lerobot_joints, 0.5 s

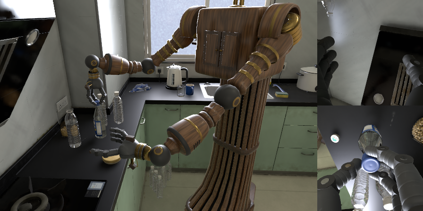R joints 27 38 75 35 -105 40, 554 -532 235, 0 -1 -100, 65 -76 1, 26, tips 0 -22 145, 23 2 145, 0 22 147, -23 2 145. L joints 44 -10 23 -81 56 -28, 740 -86 245, 46 -89 0, 89 46 0, 112, tips 0 65 145, 23 -64 147, 0 -64 147, -23 -64 147. Torso joints 930. Camera 1058 612 714, -60 -70 -39, -76 65 -1
{"right_j1.pos": 26.7, "right_j2.pos": 38.3, "right_j3.pos": 75.4, "right_j4.pos": 34.7, "right_j5.pos": -104.8, "right_j6.pos": 39.8, "right_grip.pos": 21, "right_thumb_x.pos": 0.0, "right_thumb_y.pos": -22.0, "right_thumb_z.pos": 144.9, "right_index_x.pos": 23.0, "right_index_y.pos": 1.6, "right_index_z.pos": 144.9, "right_middle_x.pos": 0.0, "right_middle_y.pos": 22.1, "right_middle_z.pos": 146.8, "right_ring_x.pos": -23.0, "right_ring_y.pos": 2.4, "right_ring_z.pos": 144.9, "left_j1.pos": 43.6, "left_j2.pos": -9.7, "left_j3.pos": 22.7, "left_j4.pos": -81.2, "left_j5.pos": 56.3, "left_j6.pos": -28.1, "left_grip.pos": 89, "left_thumb_x.pos": 0.0, "left_thumb_y.pos": 65.5, "left_thumb_z.pos": 144.9, "left_index_x.pos": 23.0, "left_index_y.pos": -63.9, "left_index_z.pos": 146.5, "left_middle_x.pos": 0.0, "left_middle_y.pos": -63.9, "left_middle_z.pos": 146.5, "left_ring_x.pos": -23.0, "left_ring_y.pos": -63.9, "left_ring_z.pos": 146.5, "t1.pos": 929.6}

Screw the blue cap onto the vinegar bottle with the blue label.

{"right_j1.pos": 25.5, "right_j2.pos": 38.4, "right_j3.pos": 77.2, "right_j4.pos": 34.9, "right_j5.pos": -104.8, "right_j6.pos": 40.1, "right_grip.pos": 8, "right_thumb_x.pos": 0.0, "right_thumb_y.pos": 7.2, "right_thumb_z.pos": 130.9, "right_index_x.pos": 23.0, "right_index_y.pos": -9.5, "right_index_z.pos": 138.8, "right_middle_x.pos": 0.0, "right_middle_y.pos": -3.2, "right_middle_z.pos": 136.8, "right_ring_x.pos": -23.0, "right_ring_y.pos": -8.7, "right_ring_z.pos": 139.2, "left_j1.pos": 44.2, "left_j2.pos": -9.8, "left_j3.pos": 21.6, "left_j4.pos": -80.8, "left_j5.pos": 56.4, "left_j6.pos": -28.7, "left_grip.pos": 88, "left_thumb_x.pos": 0.0, "left_thumb_y.pos": 65.8, "left_thumb_z.pos": 144.5, "left_index_x.pos": 23.0, "left_index_y.pos": -64.0, "left_index_z.pos": 146.4, "left_middle_x.pos": 0.0, "left_middle_y.pos": -64.0, "left_middle_z.pos": 146.4, "left_ring_x.pos": -23.0, "left_ring_y.pos": -64.0, "left_ring_z.pos": 146.4, "t1.pos": 929.6}
